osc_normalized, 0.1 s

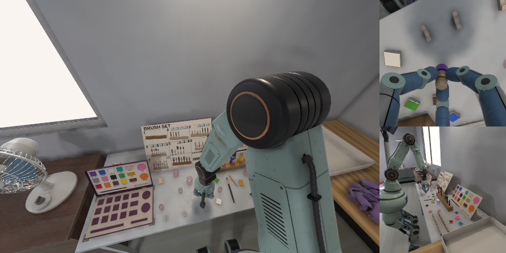R 295 75 40, 0 0 -100, 79 61 0, 13, tips 0 -16 146, 11 7 147, -12 7 146. Base. Camera 56 193 730, 73 -15 -67, -20 -98 0

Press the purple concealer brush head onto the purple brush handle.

[0.025, -0.069, 0.038, 0.000, -0.001, 0.041, 1.00, 0.000, 0.027, -0.010, -0.023, -0.018, -0.015, 0.028, -0.015, -0.015, 0.000, 0.000, 0.000]
